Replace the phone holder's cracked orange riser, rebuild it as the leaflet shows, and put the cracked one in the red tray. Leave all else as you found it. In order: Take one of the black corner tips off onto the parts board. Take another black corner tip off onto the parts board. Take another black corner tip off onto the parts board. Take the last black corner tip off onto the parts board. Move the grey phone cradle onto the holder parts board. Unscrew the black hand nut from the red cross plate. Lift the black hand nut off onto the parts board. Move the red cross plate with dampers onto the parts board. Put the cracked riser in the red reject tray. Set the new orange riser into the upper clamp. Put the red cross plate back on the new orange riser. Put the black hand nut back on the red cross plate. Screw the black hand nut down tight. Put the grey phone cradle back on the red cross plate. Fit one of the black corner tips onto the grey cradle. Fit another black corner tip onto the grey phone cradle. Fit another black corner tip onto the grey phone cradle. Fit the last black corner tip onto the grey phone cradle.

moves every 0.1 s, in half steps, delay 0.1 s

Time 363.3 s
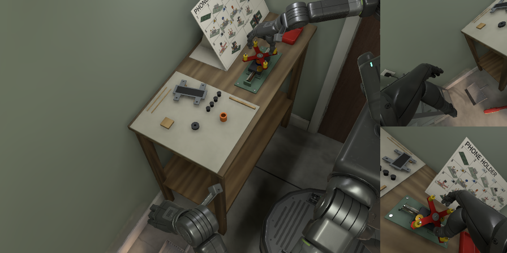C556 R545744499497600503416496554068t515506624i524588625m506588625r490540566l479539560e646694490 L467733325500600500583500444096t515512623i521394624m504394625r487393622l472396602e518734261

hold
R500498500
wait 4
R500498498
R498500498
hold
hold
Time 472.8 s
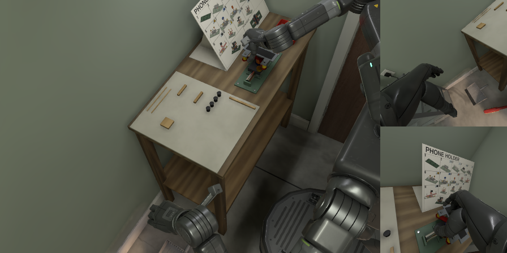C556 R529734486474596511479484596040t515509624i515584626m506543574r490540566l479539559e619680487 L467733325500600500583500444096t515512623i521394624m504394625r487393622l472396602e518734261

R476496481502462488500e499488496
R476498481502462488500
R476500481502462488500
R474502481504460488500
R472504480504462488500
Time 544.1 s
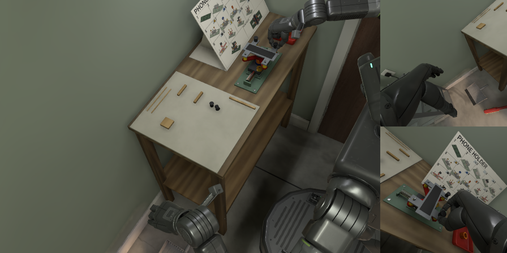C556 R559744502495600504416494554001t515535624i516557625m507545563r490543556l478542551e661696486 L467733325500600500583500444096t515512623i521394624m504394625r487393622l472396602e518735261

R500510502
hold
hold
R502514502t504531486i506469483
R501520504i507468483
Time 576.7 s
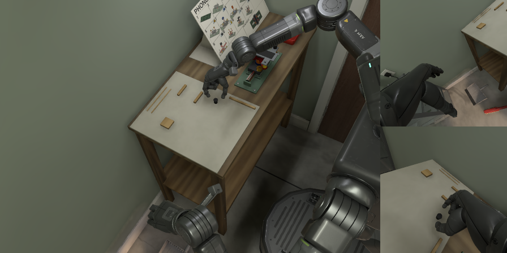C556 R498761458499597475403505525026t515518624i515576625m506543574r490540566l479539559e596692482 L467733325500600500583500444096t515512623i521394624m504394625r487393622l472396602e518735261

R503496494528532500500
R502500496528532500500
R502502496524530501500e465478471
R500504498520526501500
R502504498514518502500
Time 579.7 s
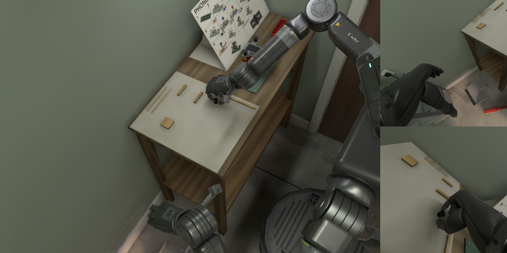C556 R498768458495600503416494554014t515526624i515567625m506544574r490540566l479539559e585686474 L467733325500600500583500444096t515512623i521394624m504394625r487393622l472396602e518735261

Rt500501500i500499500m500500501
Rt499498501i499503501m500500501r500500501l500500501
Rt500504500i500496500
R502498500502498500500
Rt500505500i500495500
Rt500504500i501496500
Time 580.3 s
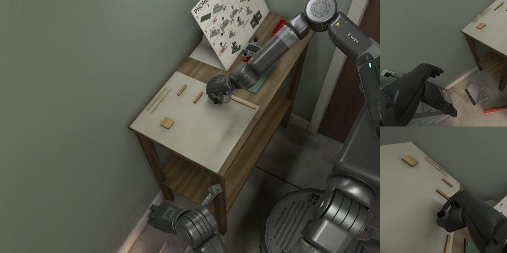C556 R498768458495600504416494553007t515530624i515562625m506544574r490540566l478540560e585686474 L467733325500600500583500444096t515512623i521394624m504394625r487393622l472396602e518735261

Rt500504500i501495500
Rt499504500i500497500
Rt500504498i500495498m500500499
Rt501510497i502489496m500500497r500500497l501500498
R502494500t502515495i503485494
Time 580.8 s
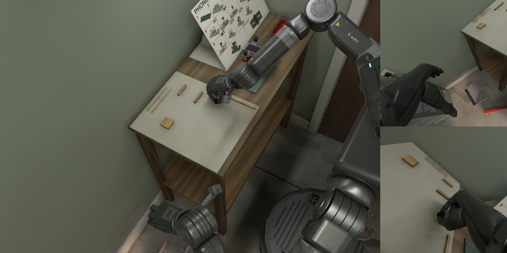C556 R498768458495600504416494553003t515533624i516559625m506544574r490540566l478540560e585686474 L467733325500600500583500444096t515512623i521394624m504394625r487393622l472396602e518735261

R502486500t502515495m500500497r500500497l501500497
R502484500t502515495i502486495m500500497r500500497e501486496
R502488500m500500497r500500497l500500498
Rm500500497r500500497l500500498
hold
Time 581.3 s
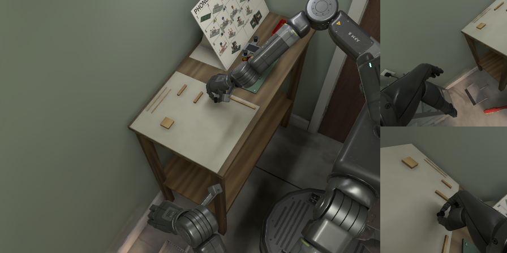C556 R498766458495600504416494553001t515535624i516558625m506544569r490540561l479540556e585684474 L467733325500600500583500444096t515512623i521394624m504394625r487393622l472396602e518735261

Rm500500497r500501497l500501498
hold
Rm500500497l500501498
Rm500500497r499501498l500501498
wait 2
R502506500t502512496i502488496m500501499r500502499
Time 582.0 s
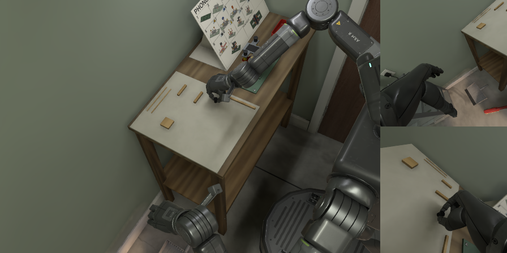C556 R498766457495600504416494553001t515535624i516558625m507544563r490542556l478541552e585684474 L467733325500600500583500444096t515512623i521394624m504394625r487393622l472396602e518735261

R504512501i501489496l500500499
R504510501t502511497
R502502500
R502498500t501510497
R502498500i502490497
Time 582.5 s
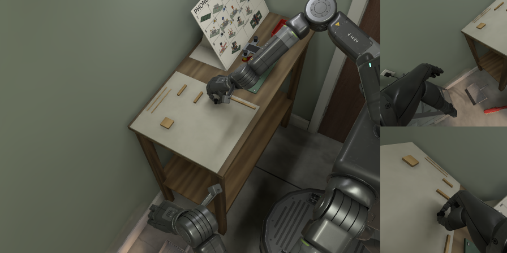C556 R498768457495600504416494553002t516535624i516558625m507545562r490543555l478542551e585685474 L467733325500600500583500444096t515512623i521394624m504394625r487393622l472396602e518735261

hold
hold
Rt500505498i500495498
Rt500499500i499500500
R502498498i500501500
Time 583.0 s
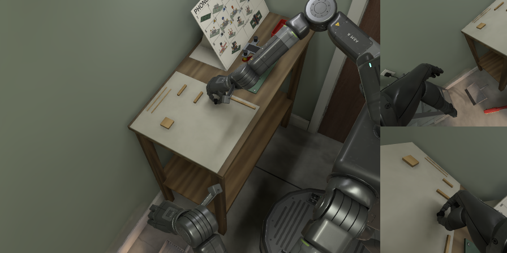C556 R498768457495600504416494553002t516534624i516558625m507545562r490543555l478542551e585685474 L467733325500600500583500444096t515512623i521394624m504394625r487393622l472396602e518735261

Rt500499500i500501500
R501498496t500499500i500502500
Rt500498500i499502500
Rt500496500i499504500
Rt500497500m500500502r500499501l500499501
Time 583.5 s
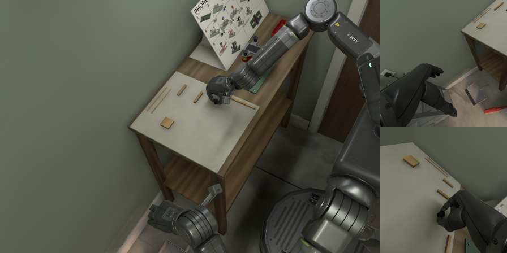C556 R498768457495600504416494553006t516532624i516561626m507545562r490543555l478542551e584685474 L467733325500600500583500444096t515512623i521394624m504394625r487393622l472396602e518735261

Rr500499502
Ri500501500m500499507r500498506l500499504
Ri500501500m500497506r500499504l501499503
Rm500499506r500499506l501499506
Rm500500505r500499505l501500503
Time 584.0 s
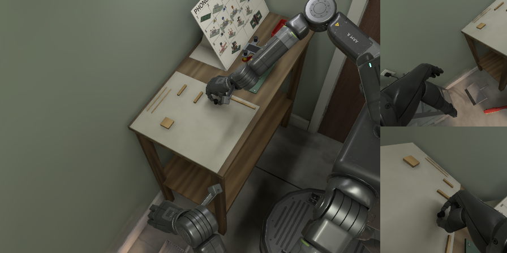C556 R498768457495600504416494553010t515529624i515565626m507543569r490541560l478540554e584685474 L467733325500600500583500444096t515512623i521394624m504394625r487393622l472396602e518735261

Rt500504500i501494500m499501504r500499505l501500504
hold
Rt499504500i500494500r500500501
Rt499504500i500494500m500500501
Rt499500500i500497499
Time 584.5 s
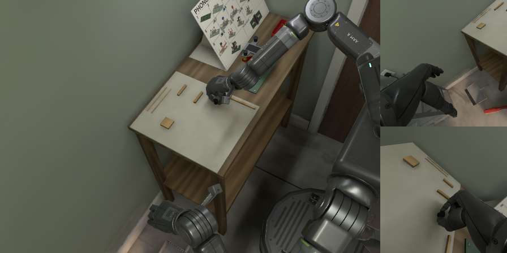C556 R498768457495600504416494553005t515532624i516560626m506544574r490540566l479539559e584685474 L467733325500600500583500444096t515512623i521394624m504394625r487393622l472396602e518735261

Rt501506498i501492497m500500499r500500499l500500499
R504494501t502512496i502487495m500500497r500500497l500500497
R504486501t502516494i502486494
R502482500t502515495m500500497r500500497l501500497
R502488500t502515495i503486495m500500497r500500497
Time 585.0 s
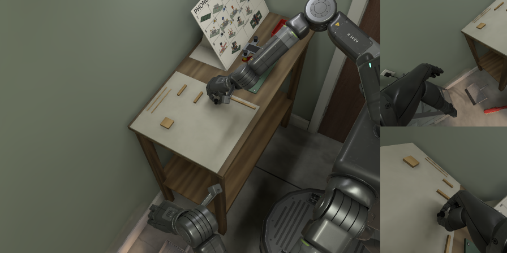C556 R498768457495600504416494553002t515533624i516557625m506544572r490540564l479540557e585685474 L467733325500600500583500444096t515512623i521394624m504394625r487393622l472396602e518735261

Rm500500497r500500497l501501498
Rm500500497r500500497l500500498
hold
Rm500500497r500501497l500500498
hold
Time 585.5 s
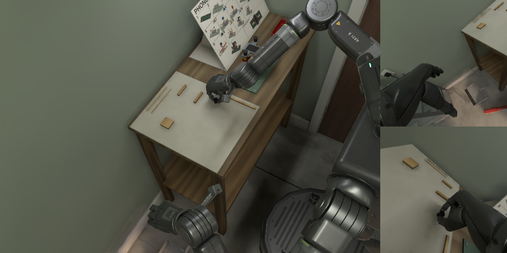C556 R498766457495600504416494553001t515534624i518557625m506544568r490540560l479540554e585684474 L467733325500600500583500444096t515512623i521394624m504394625r487393622l472396602e518735261

Rm500500497l500501498
Rm500500497r499501498
hold
R502506500t502512496i501487495m500501499r500501499l500501499
R502512500t502512497i500488496r500502499
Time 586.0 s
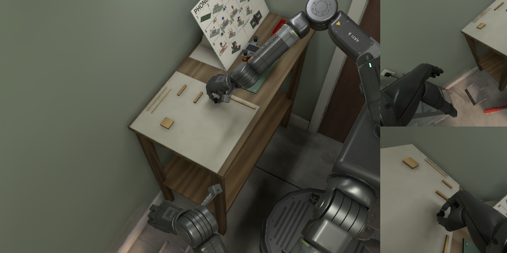C556 R498766457495600504416494553001t515534624i518557625m506544563r490541556l479541551e585684474 L467733325500600500583500444096t515512623i521394624m504394625r487393622l472396602e518735261

Rt502511497
R502502502i501489496
hold
hold
hold
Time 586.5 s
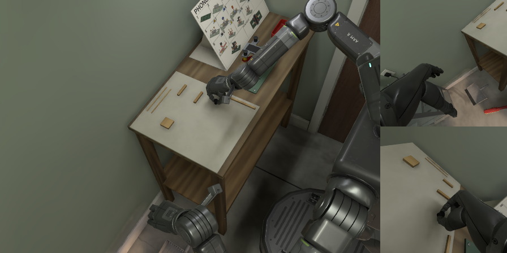C556 R498768457495600504416494553002t516534624i516557625m506545563r490543556l478542550e585685474 L467733325500600500583500444096t515512623i521394624m504394625r487393622l472396602e518735261

Rt500505498i501494498
Rt499500500i500499500
R502498498t500499500i500501500
Rt501499500i500502500
R502498496t501499500i500502500
Rt500498500i499502500
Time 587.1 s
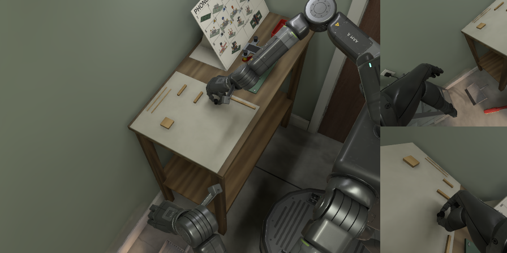C556 R498768457495600504416494553005t516532624i516559626m506545563r490543556l478542550e585685474 L467733325500600500583500444096t515512623i521394624m504394625r487393622l472396602e518735261

R502498498t499496500i499505500m500498503r500498504l500499503
Rm500499503
Rt499499500m500499507r500498507l501498506
Rm500500506l500499503
Rm500500503r500500504
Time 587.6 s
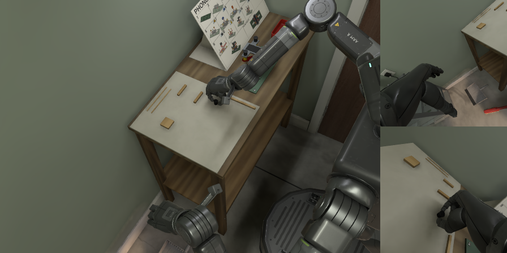C556 R498768456495600504416494553011t516528624i515565626m506543567r490541560l478540554e584685474 L467733325500600500583500444096t515512623i521394624m504394625r487393622l472396602e518735261

Rm500500502r500500502l500500502
Rm500500502r500500502
Rr500500502
Rm500500502l501500502
R502496500m500500502
R500496498m500501502
R500498498498502502500
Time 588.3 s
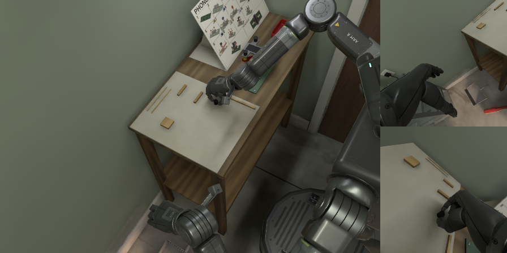C556 R498768456495600504416494553010t515529624i515565626m506543573r490540566l479539559e584685474 L467733325500600500583500444096t515512623i521394624m504394625r487393622l472396602e518735261

R502498498
hold
hold
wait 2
R502498500500498500500t500504500i501493500
hold
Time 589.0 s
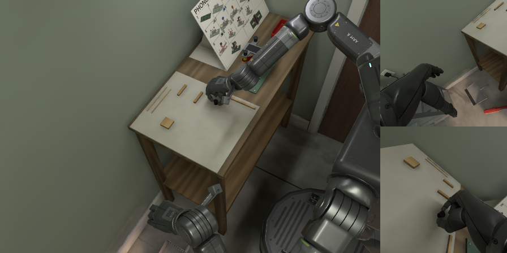C556 R498768456495600503416494554011t515529624i515565626m506544574r490540566l479539559e584686474 L467733325500600500583500444096t515512623i521394624m504394625r487393622l472396602e518735261

Rt500504500i501493499
Rt500504500i501493499
R502498500500502500500t500504499i501493498m500500499r500500499
Rt501510497i502488496m500500497r500500497l500500498
R502490500t501516495i502484494
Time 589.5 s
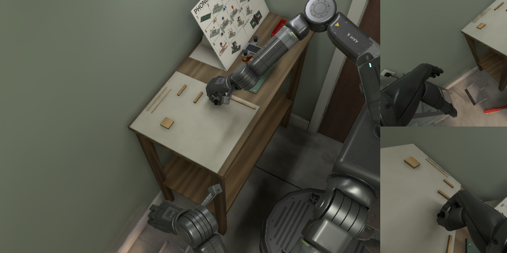C556 R498768456495600503416494554004t515532625i516558626m506544574r490540566l479539559e584686474 L467733325500600500583500444096t515512623i521394624m504394625r487393622l472396602e518735261

R504484501t501516494i502486494m500500497r500500497l501500497e501486496
R504484501t501516494i502485494m500500497r500500497
R502492500m500500497r500500497l501500498
R502498500t502515495m500500497r500500497l500500498
hold
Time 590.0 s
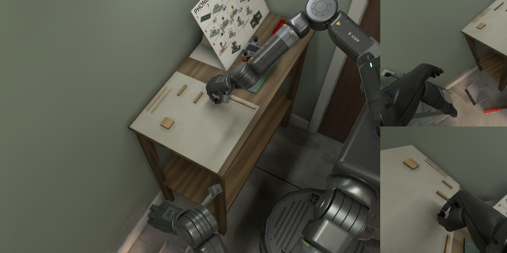C556 R498766456495600503416494554001t515534623i516556625m507544569r490540561l479540556e585684473 L467733325500600500583500444096t515512623i521394624m504394625r487393622l472396602e518734261

Ri503485495m500500497r500501497l500500498
hold
Rm500500497r500501498l500501498
hold
Rm500501498r499501498
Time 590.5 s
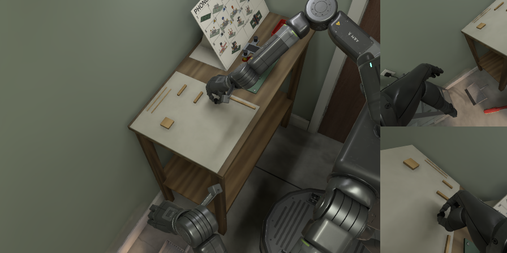C556 R498766456495600503416494554001t515534624i517556626m507544565r490541557l479540552e585684473 L467733325500600500583500444096t515512623i521394624m504394625r487393622l472396602e518734261

R504484501
R504462502r499501499l500501499
R511432505
R523408513e540444505
R534392518
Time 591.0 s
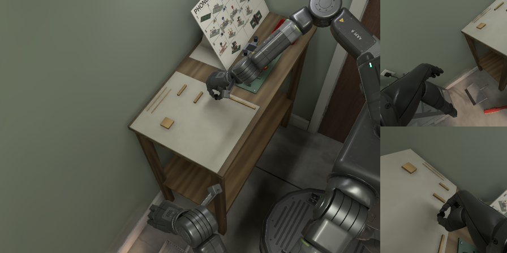C556 R499758457495600503416494554002t515534624i517556626m507545563r490542556l478542551e587681474 L466733325500600500583500444096t515512623i521394624m504394625r487393622l472396602e518734261

R543388524
R555402531
R571424541e588466523
R586450549e601480529
R598472555e609496532
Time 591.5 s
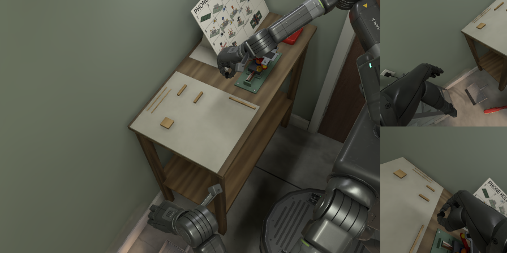C556 R511736464494600503416494554002t515534624i517556626m507545563r490542556l478542551e604669478 L467733325500600500583500444096t515512623i521394624m504394625r487393622l472396602e518735261

R604490558e613518534
R605498560e618544537
R603502560t503515496i501485494m500500499r500501500
R603510560
R588520550e603560513
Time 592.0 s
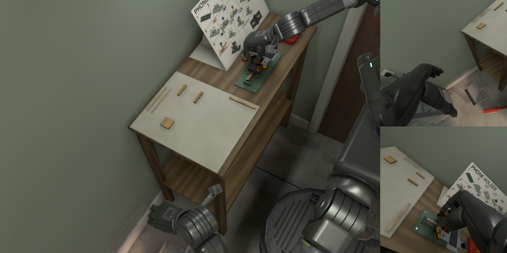C556 R536734478494600503416494554002t516534624i516556626m507545563r490543556l478542551e632674486 L467733325500600500583500444096t515512623i521394624m504394625r487393622l472396602e518735261

R564532534e569560509
R538532519
R515520508
hold
hold
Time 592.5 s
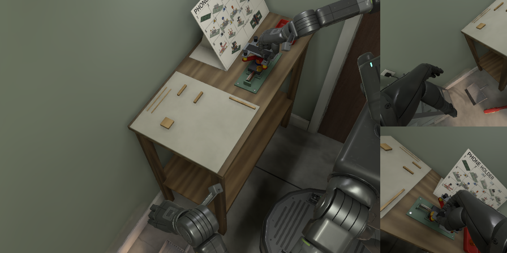C556 R548740484495600503416494554003t517533624i516556626m507545563r490543556l478542551e648686488 L467733325500600500583500444096t515512623i521394624m504394625r487393622l472396602e518735261

hold
hold
Rt500515495
hold
hold
hold
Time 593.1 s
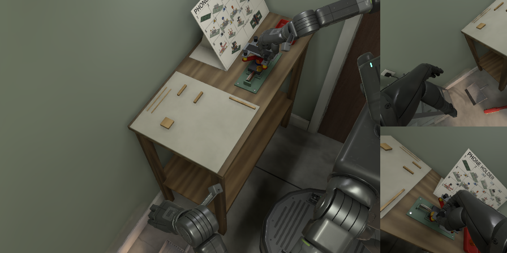C556 R548740484495600503416494554003t517533625i516557626m507545563r490543556l478542551e648685488 L467733325500600500583500444096t515512623i521394624m504394625r487393622l472396602e518735261

hold
R500498502
hold
hold
R500500500
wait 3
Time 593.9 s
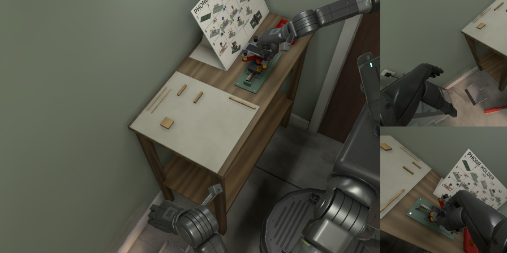C556 R547740484495600503416494554003t517533625i516557626m507545563r490543556l478542551e647685488 L467733325500600500583500444096t515512623i521394624m504394625r487393622l472396602e518735261

R500504502
R500510502t500516495
R500514502
R502512500
R502506500
hold
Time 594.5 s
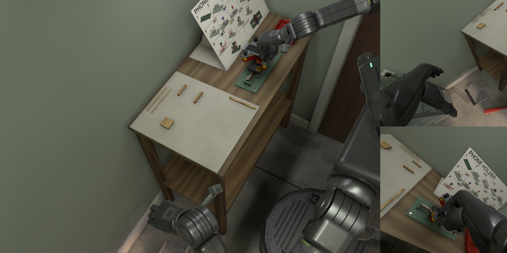C556 R547742484495600503416494554003t516533625i516557626m507545563r490543556l478542551e647686488 L467733325500600500583500444096t515512623i521394624m504394625r487393622l472396602e518735261

hold
hold
hold
R502504502t501523491i504478490
R502506502t501526490i504476489
Rt501526489
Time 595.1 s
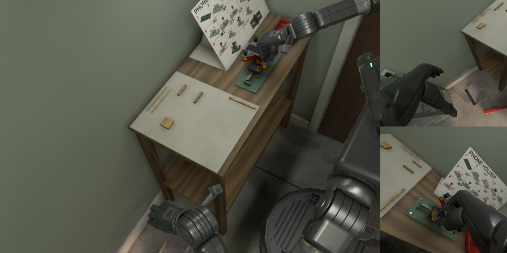C556 R547742484495600503416494554003t516533624i516557626m507545562r490543556l478542551e647686488 L467733325500600500583500444096t515512623i521394624m504394625r487393622l472396602e518735261

Rt503525489i503476488
R500504502t505525490
Ri503475488
hold
hold
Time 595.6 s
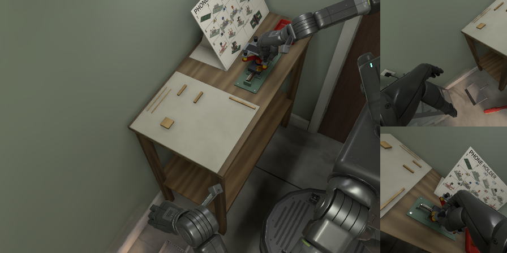C556 R547742484495600503416494554002t513533624i516556625m507545562r490543556l478542551e647686488 L467733325500600500583500444096t515512623i521394624m504394625r487393622l472396602e518735261

R502504502t507529487i506473486
R502506502t507530487i506472486
R502510502
R500512502
hold
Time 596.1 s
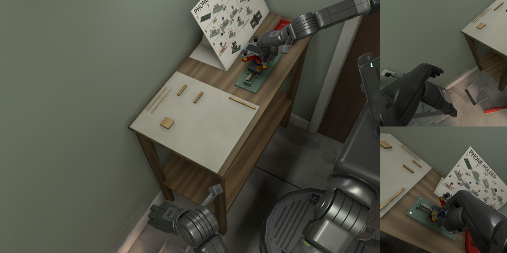C556 R547743485495600503416494554002t515533624i516556625m507545562r490543556l478542551e647687488 L467733325500600500583500444096t515512623i521394624m504394625r487393622l472396602e518735261

hold
hold
R502516500t505532485i506470484
R502522500
R502522502
